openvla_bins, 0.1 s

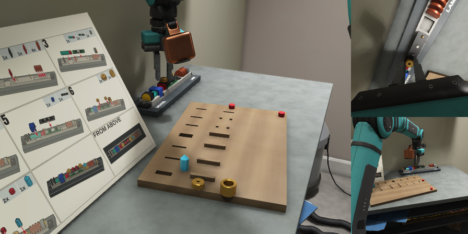R -33 -115 980, -1 92 40, 96 -10 25, 21. Camera 358, 1 -92 -40

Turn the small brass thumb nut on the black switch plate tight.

128 128 128 127 131 129 39
